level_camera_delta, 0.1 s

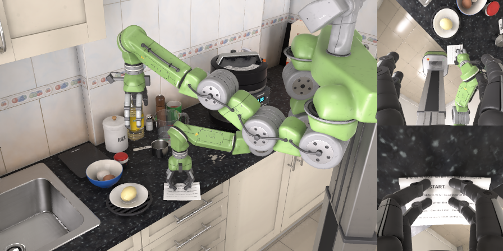R -28 1097 1356, 0 100 0, 100 0 5, 28, tips 18 -22 147, 18 22 147, -18 22 146, -18 -22 146. L -168 685 1225, 0 100 0, 6 0 100, 126, tips 18 74 147, 18 -74 147, -18 -74 147, -18 74 147. Camera 2022, 0 51 86, 100 -1 0

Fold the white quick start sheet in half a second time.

R506501494500517500501t500499501i500501500m500500500r500500500 L500500500
